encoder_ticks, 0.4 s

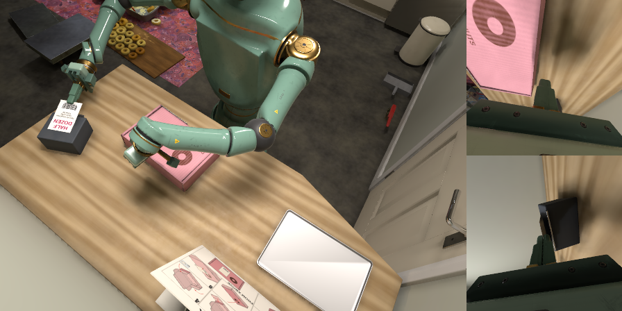R joints 45 71 -50 105 50 -2 -68, 616 -314 98, 85 48 -21, -18 -10 -98, 0. L joints 91 16 -65 66 122 -108 -10, 615 44 119, -2 -38 -92, 100 -3 -1, 0. Torso joints 239. Base. Camera 832 487 873, -45 -27 -85, -62 78 8
2564,2853,1476,3242,2615,2026,1272,0,3084,2232,1303,2796,3437,819,1930,0,239,0,0,2048

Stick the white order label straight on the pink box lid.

2585,2929,1483,3309,2645,2006,1311,0,3084,2232,1303,2797,3437,819,1930,0,239,0,0,2048
